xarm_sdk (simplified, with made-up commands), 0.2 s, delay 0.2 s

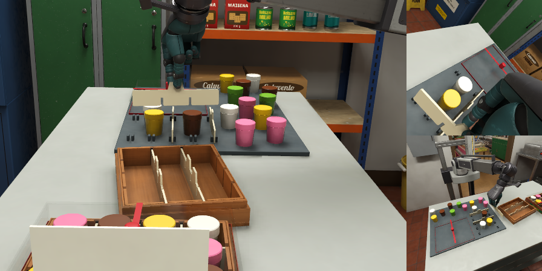R 752 62 1019, -5 8 -100, 24 -97 -9, 0, tips 15 39 122, 23 54 121, 6 51 123, -8 29 64, -17 31 57. Base. Camera 753 1011 1240, -6 -94 -33, -100 5 3
arm.set_servo_cartesian([751.7, 61.8, 1018.7, -174.7, 1.4, 14.2])
arm.set_gripper_position(0)
arm.move_thumb(15.1, 38.7, 121.5)
arm.move_index(23.0, 54.1, 121.0)
arm.move_middle(5.7, 51.0, 122.7)
arm.move_ring(-7.7, 28.7, 64.3)
arm.move_little(-16.9, 30.7, 56.9)
base.move(0.0, 0.0, 0.0)

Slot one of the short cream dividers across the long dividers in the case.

arm.set_servo_cartesian([758.8, 178.5, 1016.6, -182.0, 1.6, 17.3])
arm.move_thumb(15.2, 48.1, 117.8)
arm.move_index(22.4, 51.8, 119.9)
arm.move_middle(5.2, 45.6, 120.2)
arm.move_ring(-8.2, 28.9, 63.6)
arm.move_little(-16.1, 30.8, 57.5)
